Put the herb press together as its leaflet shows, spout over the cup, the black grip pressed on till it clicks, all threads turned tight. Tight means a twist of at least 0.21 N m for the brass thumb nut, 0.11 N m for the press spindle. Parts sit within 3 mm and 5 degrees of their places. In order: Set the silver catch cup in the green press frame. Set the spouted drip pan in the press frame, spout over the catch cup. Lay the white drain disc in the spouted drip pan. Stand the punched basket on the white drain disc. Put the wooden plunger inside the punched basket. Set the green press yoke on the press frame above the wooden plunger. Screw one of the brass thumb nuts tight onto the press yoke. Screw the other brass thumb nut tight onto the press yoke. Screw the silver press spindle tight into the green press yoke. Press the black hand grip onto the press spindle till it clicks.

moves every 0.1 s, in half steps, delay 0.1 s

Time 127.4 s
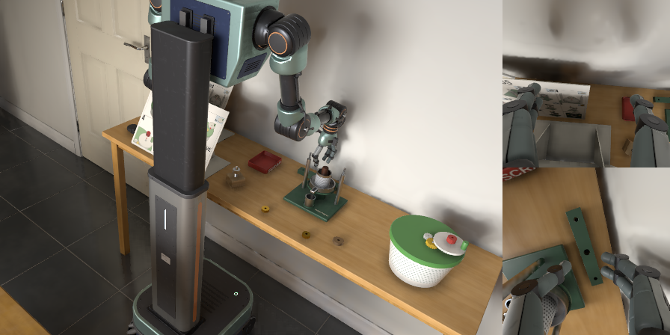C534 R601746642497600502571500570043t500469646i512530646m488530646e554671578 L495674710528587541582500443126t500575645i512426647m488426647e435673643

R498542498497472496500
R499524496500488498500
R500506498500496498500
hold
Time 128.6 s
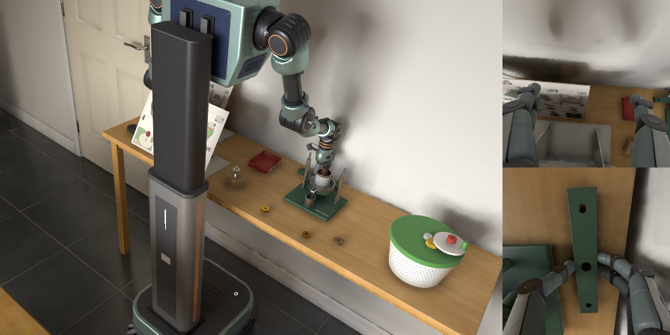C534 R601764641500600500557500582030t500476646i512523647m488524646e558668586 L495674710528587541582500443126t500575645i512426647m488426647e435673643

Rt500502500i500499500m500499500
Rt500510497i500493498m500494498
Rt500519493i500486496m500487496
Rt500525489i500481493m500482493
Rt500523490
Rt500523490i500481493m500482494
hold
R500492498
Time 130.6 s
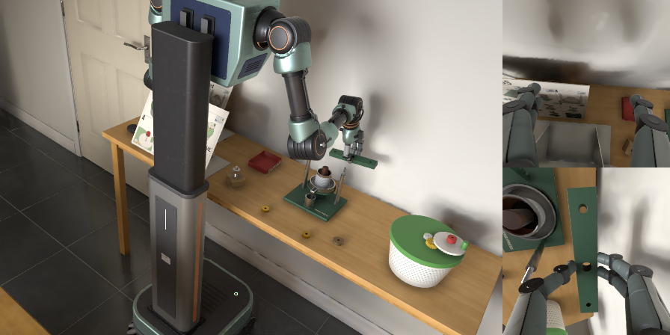C534 R623720616528595512555474579026t500479645i512522646m488522646e564667540 L495674710528587541582500443126t500575645i512426647m488426647e434673643

R547424442507500482500
R537438452505500487500
R519460472502500491500
hold
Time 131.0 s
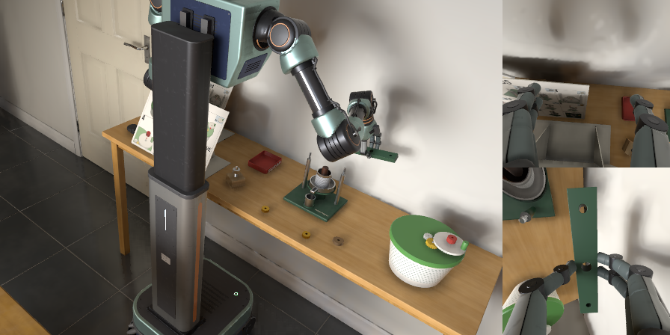C534 R636704602541589518551461576026t500479645i512522646m488522646e581648518 L495673710528587541582500443126t500575645i512426647m488426647e434673643

hold
R496492501
hold
B498505500
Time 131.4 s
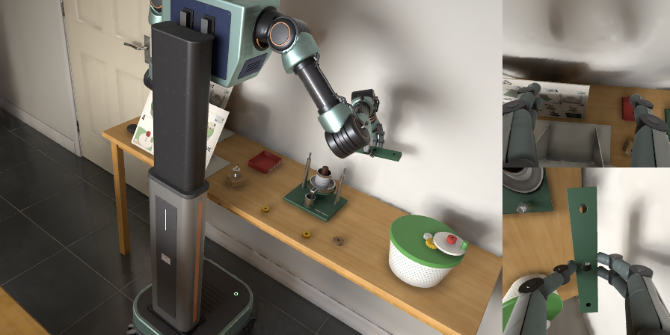C534 R637702601543589518550460577026t500478645i512522646m488522646e583644516 L495674710528587541582500443126t500575645i512426647m488426647e434673643

B495515500
B491528500
B487540500
B483550501
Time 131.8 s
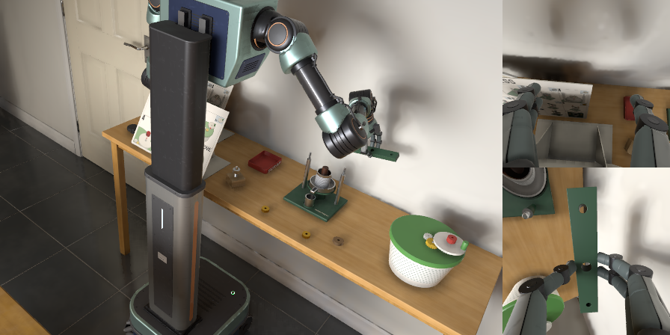C534 R633703602542589518551460576026t500478645i512522646m488522646e578644518 L492673711527587541582501443126t500575645i512426647m488426647e428673645

R484488503 B481557501
B480561501
B480561500
B480559500
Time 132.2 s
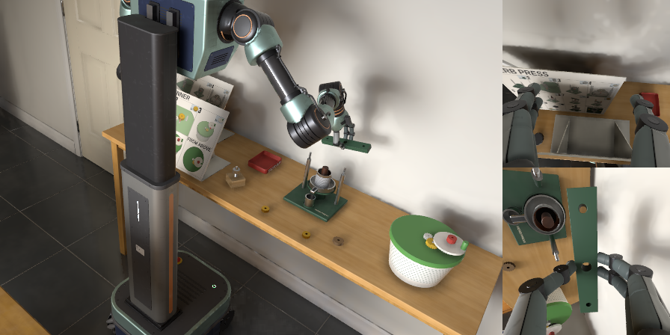C534 R607702611543589518550460577026t500478645i512522646m488522646e554644526 L465674720528587541583500444126t500575645i512426647m488426647e404673653

B482555500
B484549501
B487539501
B490528500
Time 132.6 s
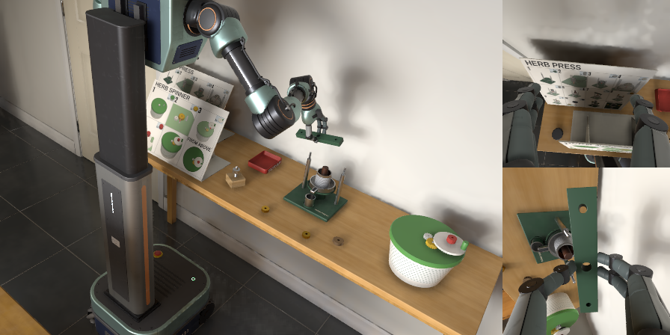C534 R587702618543589518550460577026t500478645i512522646m488522646e531644535 L445673727528587541583500444126t500575645i512426647m488426647e382673661

B494516500
hold
hold
hold
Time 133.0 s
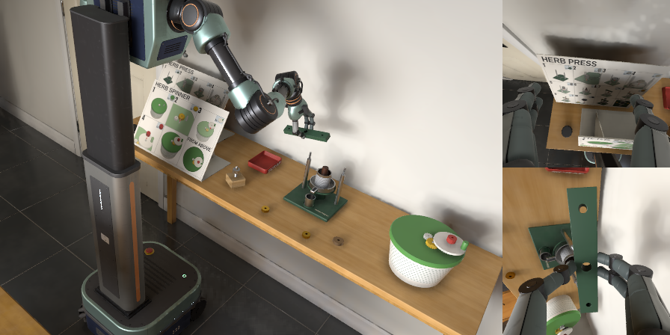C534 R575701623543588518550460577026t500478645i512522646m488522646e523644537 L433674731528587541583500444126t500575645i512426647m488426647e374673663

hold
hold
hold
R513502481495500513500 B500500500
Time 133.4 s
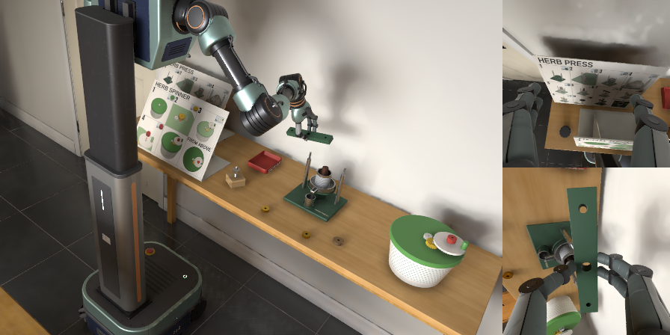C534 R577702622542589518550460577026t500478645i512522646m488522646e523644537 L435673730528587541583500444126t500575645i512426647m488426647e374673663

R539516460487500529500
R562524443483502538500
R567526440482502542500
R557524448484502540500
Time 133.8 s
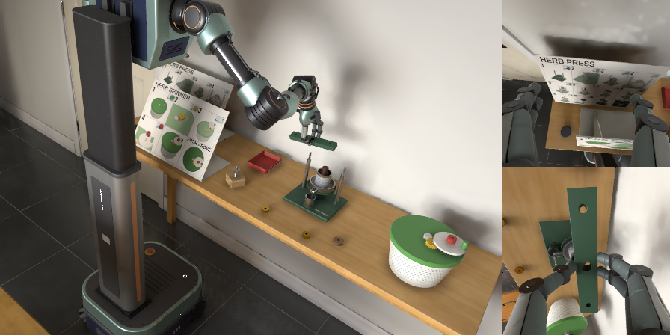C534 R583706615527596511556476579026t500479645i512522646m488522646e529640540 L434673730528587541583500444126t500575645i512426647m488426647e374673663

R540522457487500535500
R521522473492500522500
R507520486496500509500
R501510494
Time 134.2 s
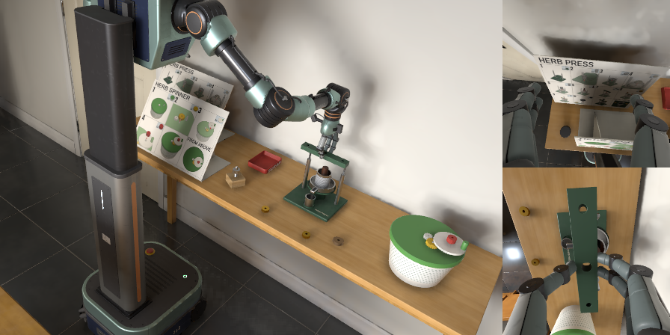C534 R593713605501600502560498580026t500479645i512522646m488522646e533644551 L435674730528587541583500444126t500575645i512426647m488426647e374673663

R497498496
hold
hold
hold
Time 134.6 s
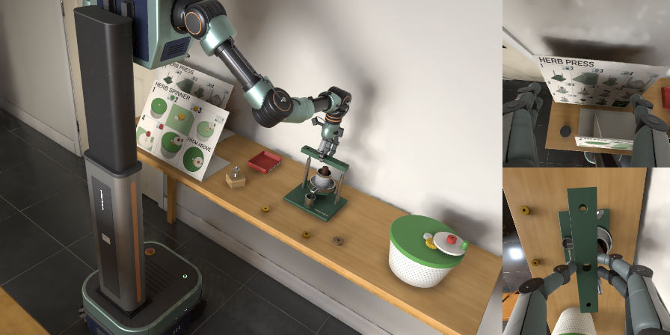C534 R594715604500600501560499580026t500479645i512522646m488522646e533646553 L435673730528587541583500444126t500575645i512426647m488426647e374673663

R496492501
hold
R494490501
hold
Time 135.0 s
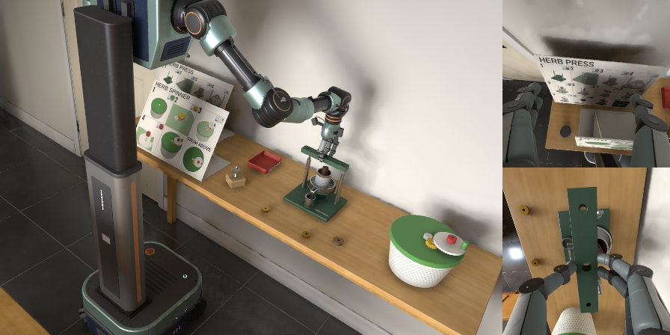C534 R594715605501600501560499580026t500479645i512522646m488522646e533646553 L435673730528587541583500444126t500575645i512426647m488426647e374673663

hold
hold
R506494509
R516496519500500498500
R519496523
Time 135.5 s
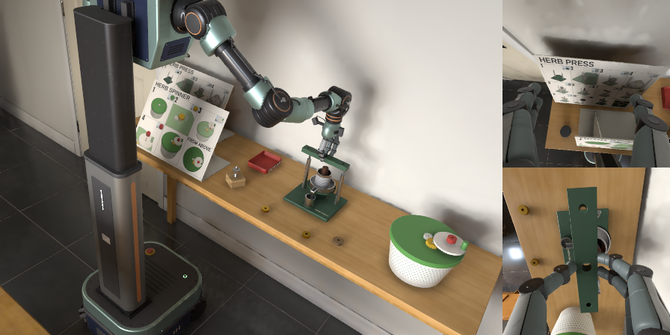C534 R594715605501600501560499580026t500479645i512522646m488522646e533646554 L435673730528587541583500444126t500575645i512426647m488426647e374673663

R516496517i500481493m500481493
R508494511500500498500
hold
hold
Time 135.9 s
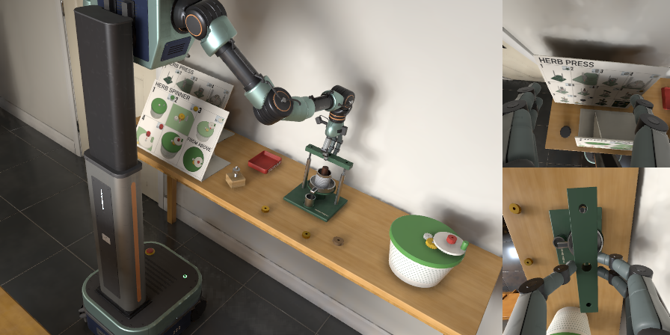C534 R599716609502600500560499580026t500479645i512522646m488522646e534649561 L435674730528587541583500444126t500575645i512426647m488426647e374673663

hold
hold
hold
R496494501
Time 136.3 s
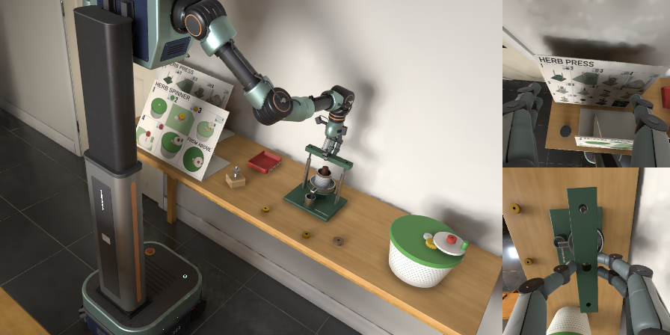C534 R598716609502600500560499580026t500479645i512522646m488522646e534649561 L435673730528587541583500444126t500575645i512426647m488426647e374673663

R496498501
R494502499
R494504499
R496504499
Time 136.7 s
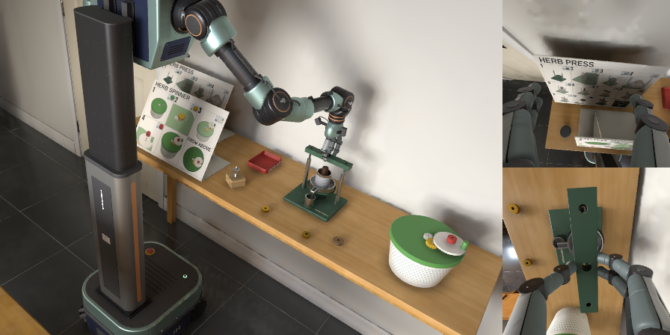C534 R598717609502600500560499580026t500479645i512522646m488522646e534649561 L435673730528587541583500444126t500575645i512426647m488426647e374673663

R498502500
R498502500
R496502499
R496502499
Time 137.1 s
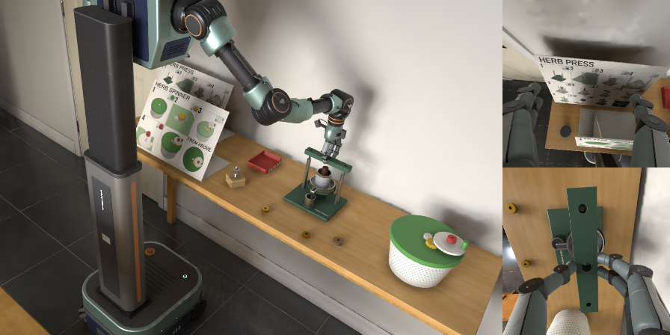C534 R598719609502600500560499580026t500479645i512522646m488522646e533650563 L435673730528587541583500444126t500575645i512426647m488426647e374673663

R496504499
R496504501
R496504501
R496502501
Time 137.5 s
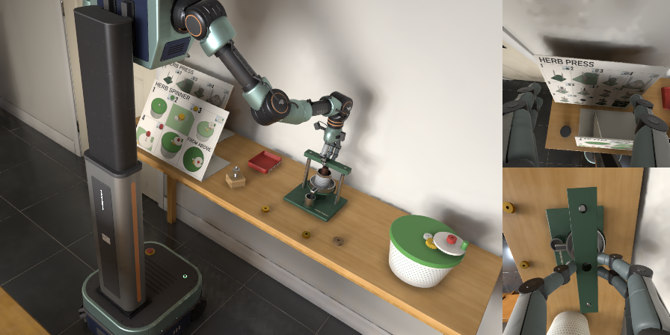C534 R598722609502600500560499580026t500479645i512522646m488522646e533651563 L435673730528587541583500444126t500575645i512426647m488426647e374673663

R496502499
R496502499
R496504499
R496502501
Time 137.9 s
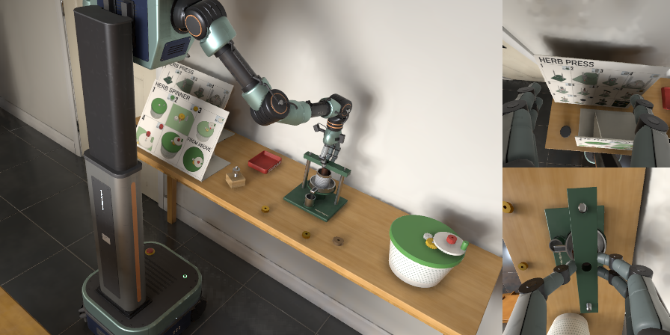C534 R598724609502600500560499580026t500479645i512522646m488522646e532651564 L435673730528587541583500444126t500575645i512426647m488426647e374673663

R496502501
R496500501
R496492499
hold
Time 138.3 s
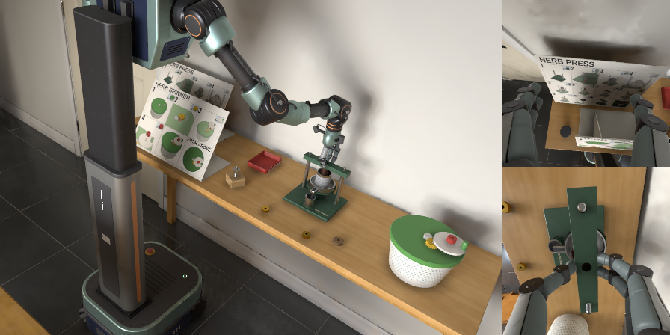C534 R598725609502600500560498580026t500479645i512522646m488522646e532652565 L435673730528587541583500444126t500575645i512426647m488426647e374673663

hold
hold
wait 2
R496498501t500519493i500483494m500484494
Rt500508498i500493498m500493498
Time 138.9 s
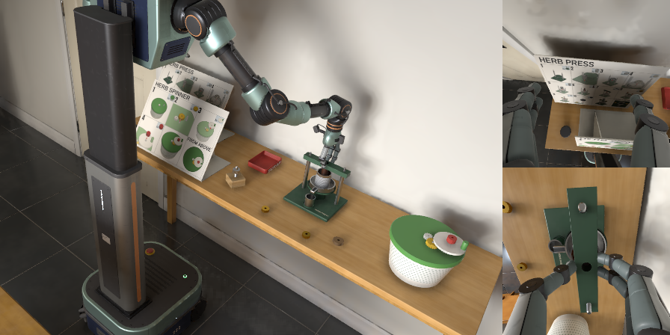C534 R598725609502600500560499580026t500479645i512522646m488522646e532652565 L435673730528587541583500444126t500575645i512426647m488426647e374673663

R496496499t500499500i500501500m500501500
R498496498t500498500i500502500m500502500
Rt500497500i500503500m500503500
Rt500496500i500504500m500504500
Rt500489500i500510500m500510500
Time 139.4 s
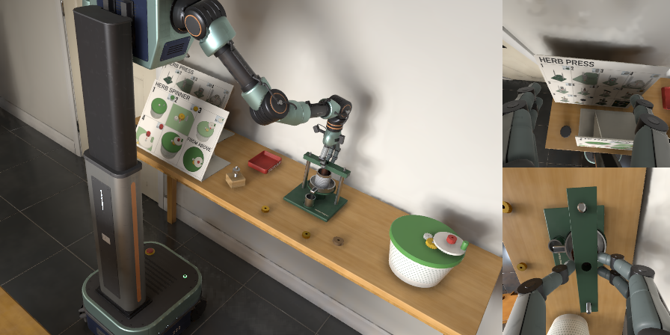C534 R598725609502600500560499580031t500476646i512524647m488524647e532652565 L435674730528587541583500444126t500575645i512426647m488426647e374673663

hold
hold
hold
hold
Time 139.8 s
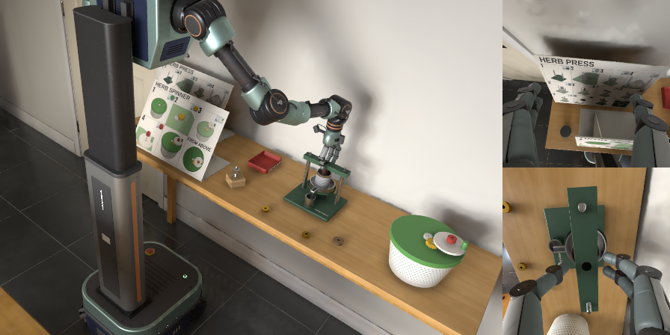C534 R598725609502600500560499580050t500466646i512533647m488533647e532652565 L435673730528587541583500444126t500575645i512426647m488426647e374673663

hold
R496494499
R496470499501496496500
R495442497500490492500
R479446488500478480500
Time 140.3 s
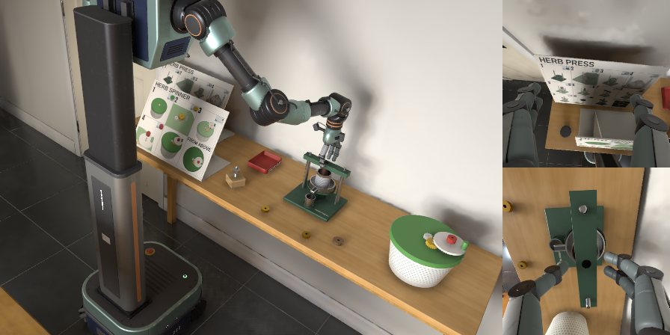C534 R598721609504600501558497581052t500465646i512534647m488534647e532651563 L435674730528587541583500444126t500575645i512426647m488426647e374673663

R459470478502464467500
R441490469500452461500
R428510467496446460500
R420532465490440459500
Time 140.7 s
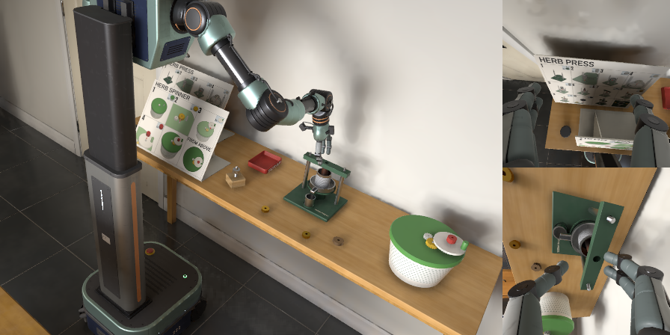C534 R592716605523597504537488592052t500465646i512534647m488534647e529644543 L435673730528587541583500444126t500575645i512426647m488426647e374673663

R413546462482432469500
R410550459472428483500
R407554455464428493500
R405556452460428496500
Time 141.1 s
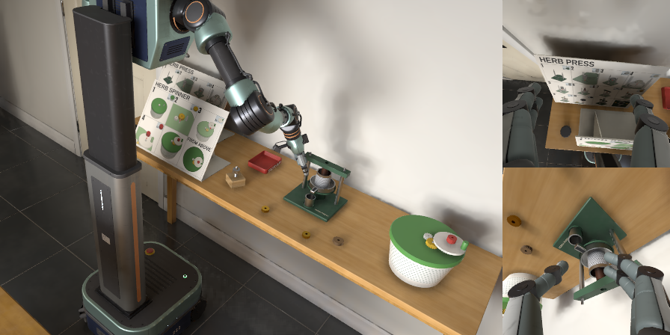C534 R575724598541591508487497599052t500465646i512534647m488534647e518639528 L434673730528587541583500444126t500575645i512426647m488426647e374673663

R409554453464428501500
R409554455464428511500
R420552459468430525500
R432554465473434540500
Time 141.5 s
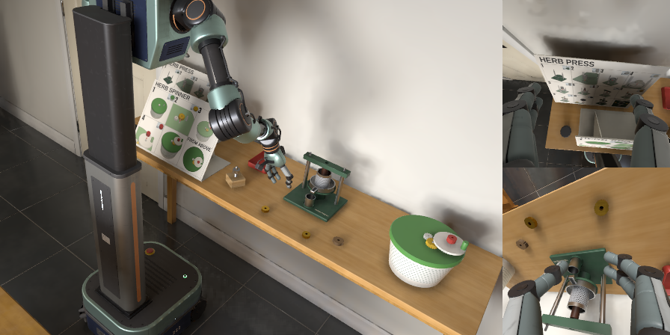C534 R553738587534594504433521571052t500465646i512534647m488534647e503643523 L434673730528587541583500444126t500575645i512426647m488426647e374673663

R454552474482442542500
R470552484490452541500
R484546493496468529500
R493540497500480518500
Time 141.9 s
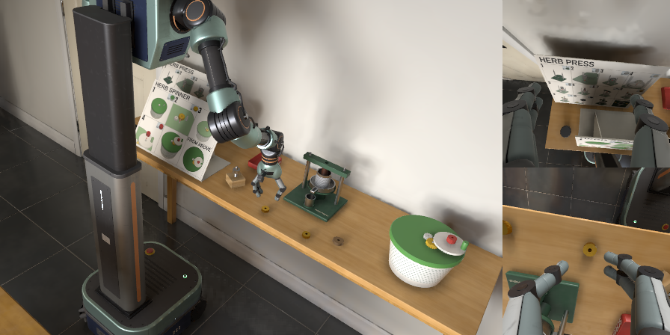C534 R544748582508600501409507541052t500465646i512534647m488534647e503647525 L435673730528587541583500444126t500575645i512426647m488426647e374673663

R498524498500490508500
R498508500
hold
R498498498
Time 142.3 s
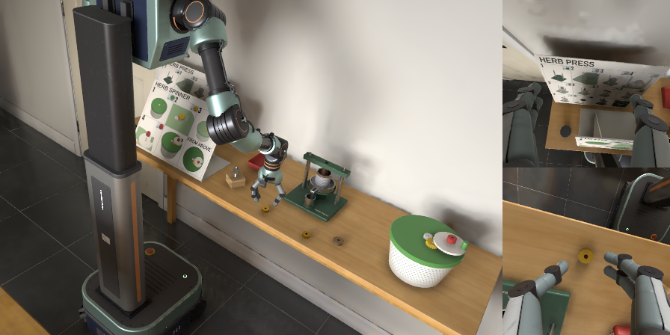C534 R543754582499600501405499532052t500465646i512534647m488534647e502651530 L434673730528587541583500444126t500575645i512426647m488426647e374673663

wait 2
R500498498
R500500498
R500500498
hold
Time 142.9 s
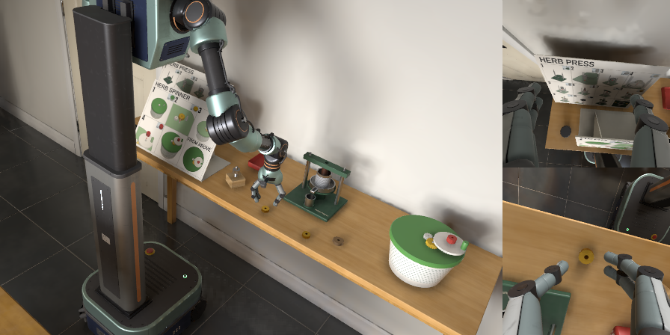C534 R543754581500600500405500533052t500465646i512534647m488534647e502651530 L434673730528587541583500444126t500575645i512426647m488426647e374673663

hold
R500522502t500505500i500495500m500495500
R501544506500498498500
R499548506t500505500i500495500m500495500
R496540503t500506500i500495500m500495500
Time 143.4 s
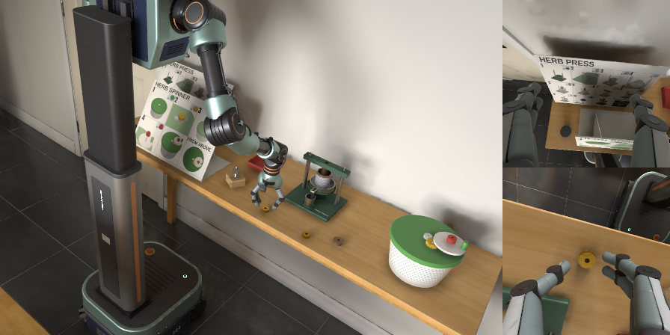C534 R544760582500600500405500532045t500469646i512530647m488531647e500655533 L434673730528587541583500444126t500575645i512426647m488426647e374673663

R498522500t500506500i500495500m500495500
Rt500506500i500495500m500495500
Rt500506500i500495500m500495500
R498498498t500506500i500495500m500495500
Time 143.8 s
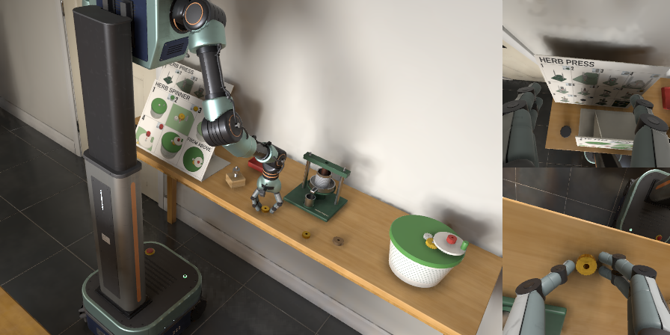C534 R543765582500600500405500532033t500475646i512525647m488525647e498659537 L434673730528587541583500444126t500575645i512426647m488426647e374673663

Rt500506500i500495500m500495500
Rt500506500i500495500m500495500
Rt500506500i500495500m500495500
Rt500500499i500499500m500495500
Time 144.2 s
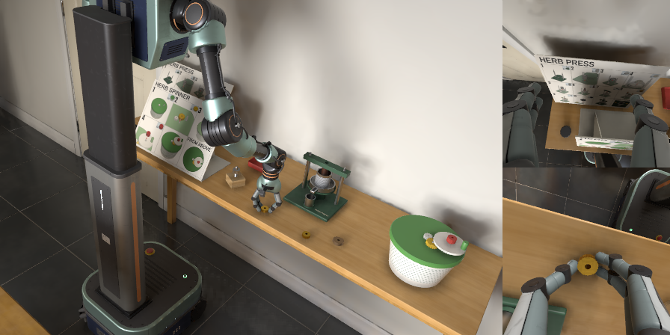C534 R543765582500600500405500532023t500480646i512521647m488520647e498659537 L434673730528587541583500444126t500575645i512426647m488426647e374673663

Rt500504498i500497499m500498499
Rt500509497i500494498m500495498
Rt500514495i500491497m500493497
hold
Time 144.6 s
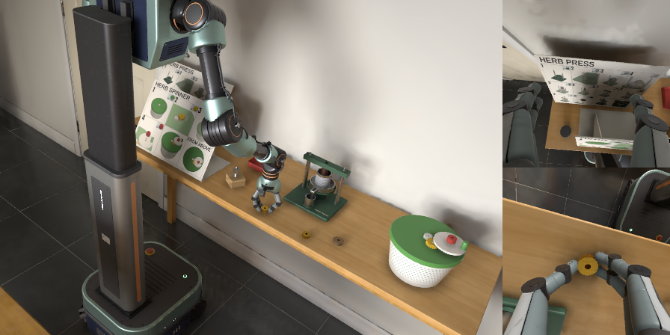C534 R543765582500600500405500532022t500481646i512520647m488519647e498659537 L434673730528587541583500444126t500575645i512426647m488426647e374673663

Ri500490497m500491497
hold
Rt500511496
hold
R500492498
R500464498500498492500
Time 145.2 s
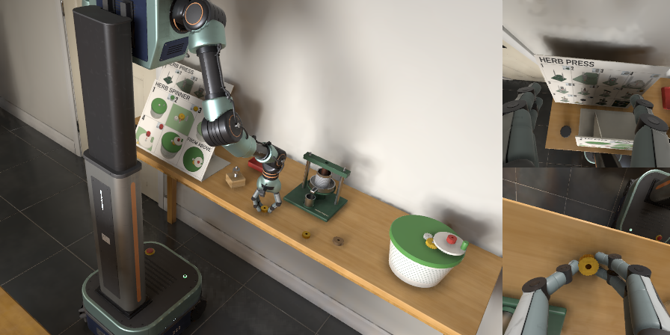C534 R543765582500600500405500532021t500482645i512520647m488519647e498659537 L434673730528587541583500444126t500575645i512426647m488426647e374673663

R500432500501496484500
R504408509501492463500
R515400524502490449500
R533404544505488452500
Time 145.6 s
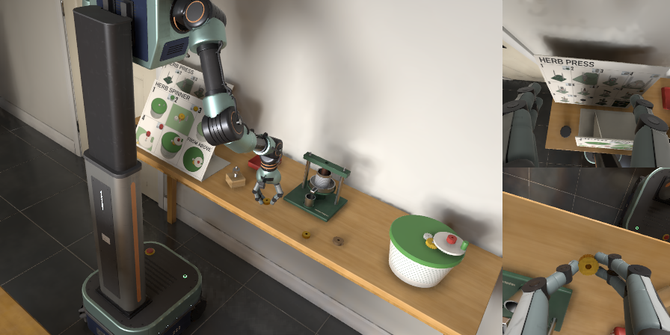C534 R544755582509600500405508530021t500482645i512520647m488519647e498652528 L435674730528587541583500444126t500575645i512426647m488426647e374673663

R553420559506486466500
R567430570505486483500
R574438575503486493500
R574440575502486500500
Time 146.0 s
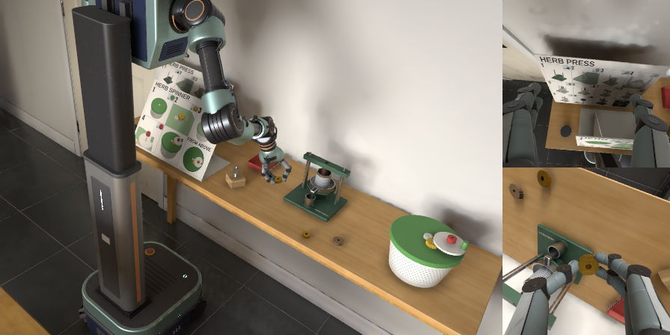C534 R555735594538592507409536521021t500482645i512520647m488519647e500648526 L434673730528587541583500444126t500575645i512426647m488426647e374673663

R569442572501486504500
R567444568495486517500
R564446565490488531500
R561450561487490539500
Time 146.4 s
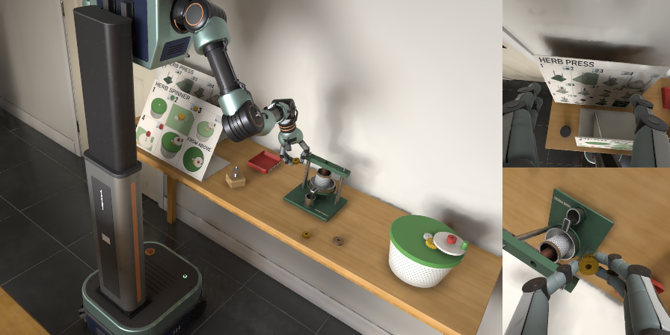C534 R569724608536593510407534513021t500482645i512520647m488519647e514650536 L435673730528587541583500444126t500575645i512426647m488426647e374673663

R554458557486490542500
R544472548487490535500
R527492531492494522500
R511502516496498509500
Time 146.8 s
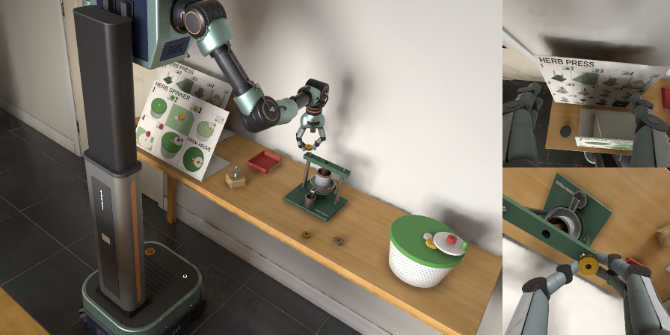C534 R582715622505600502400505502021t500482645i512520647m488519647e526655561 L435674730528587541583500444126t500575645i512426647m488426647e374673663

R503502504
hold
hold
R498498500
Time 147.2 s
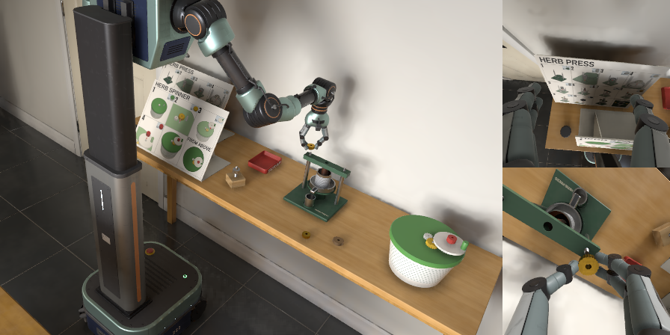C534 R584716624500600500400500501021t500482645i512520647m488519647e527656567 L434673730528587541583500444126t500575645i512426647m488426647e374673663

R498498502500500500500
hold
R499498494
R500498490
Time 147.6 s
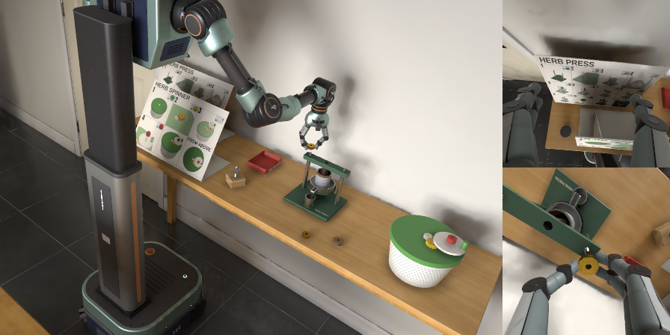C534 R584716624500600500400500501021t500482645i512520647m488519647e527656568 L435674730528587541583500444126t500575645i512426647m488426647e374673663

R500498488
R500500490500500502500
R500504492
R501506494
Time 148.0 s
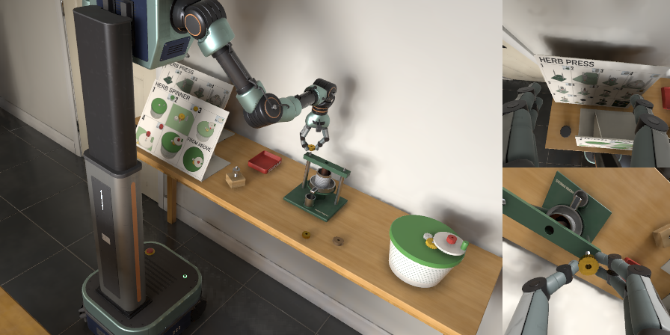C534 R584717622500600500400500501021t500482645i512520647m488519647e528656566 L434673730528587541583500444126t500575645i512426647m488426647e374673663

R499506494
R497506496
R498508498
R498496498
